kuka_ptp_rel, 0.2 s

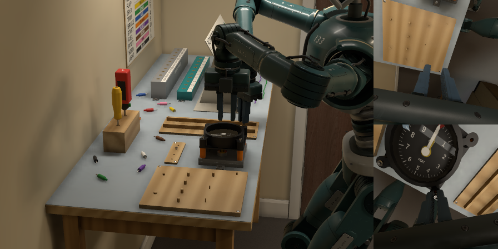R joints 107 14 -109 116 -81 71 52, 327 -2 98, 0 -1 -100, 71 -70 0, 8. L joints 125 69 -107 124 109 -96 -35, 348 281 218, 0 0 -100, -100 -1 0, 21. Torso joints 408. Base. Camera 181 1768 809, 17 -91 -38, -98 -18 -1

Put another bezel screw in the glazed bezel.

R: PTP_REL {A1 -0.45, A2 -0.31, A3 -0.37, A4 -0.35, A5 -0.49, A6 -0.31, A7 0.04}
R: GRIP(0.0)
